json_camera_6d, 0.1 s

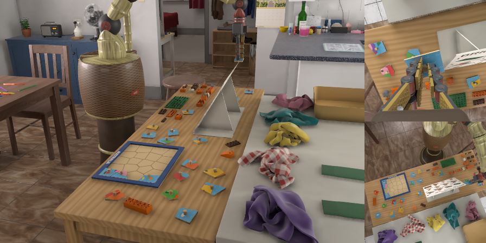R 315 -369 2025, 4 92 38, -45 35 -82, 9. Base. Camera 725, -3 -92 -38
{"arm": {"position": [0.315, -0.369, 2.025], "rotation": [0.890, 0.140, -0.433, -0.453, 0.354, -0.818], "gripper": 0.009}, "base": [0.000, 0.000, 0.000]}

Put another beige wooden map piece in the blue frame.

{"arm": {"position": [0.246, -0.391, 2.007], "rotation": [0.737, 0.240, -0.632, -0.675, 0.297, -0.675], "gripper": 0.000}, "base": [0.000, 0.000, 0.000]}
